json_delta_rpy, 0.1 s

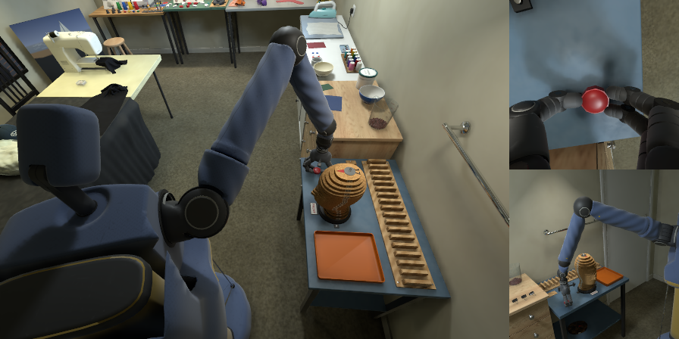R 487 -803 -1, 0 0 -100, 52 85 0, 33, tips 0 -28 158, 15 27 160, -15 26 159. Base. Camera -281 -339 1060, 63 -9 -77, -20 -98 -5

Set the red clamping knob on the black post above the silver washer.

{"arm": {"position": {"x": -1.4, "y": 0.2, "z": 12.9}, "rotation": {"roll": 0.3, "pitch": -0.4, "yaw": 2.0}, "grip": 0.12}}
